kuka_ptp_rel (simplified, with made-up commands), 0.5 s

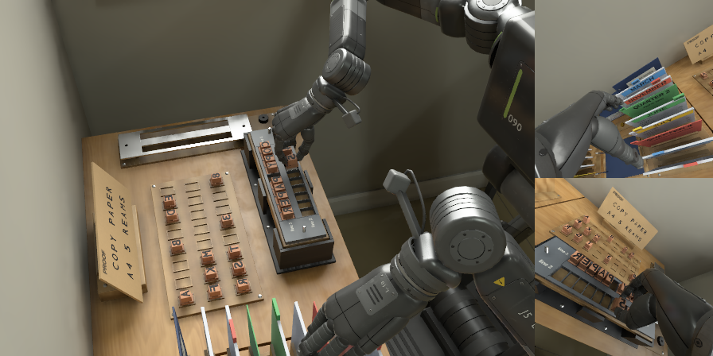R joints 73 71 -85 133 -140 75 -102, 403 -271 103, 0 0 -100, 99 -16 0, 6, tips 15 32 124, 16 61 125, 7 45 63, -10 42 56, -22 42 51. L joints 78 37 -40 97 52 -105 37, 551 229 325, -1 0 -100, -100 0 1, 96, tips 15 12 123, 21 -106 124, 4 -106 125, -13 -107 122, -28 -104 102. Torso joints 282. Base. Camera 777 508 1015, -25 -61 -75, -93 37 1

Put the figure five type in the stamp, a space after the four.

R: PTP_REL {A1 -1.04, A2 -0.81, A3 -0.48, A4 -0.70, A5 -1.53, A6 0.30, A7 1.68}
R: GRIP(0.0)
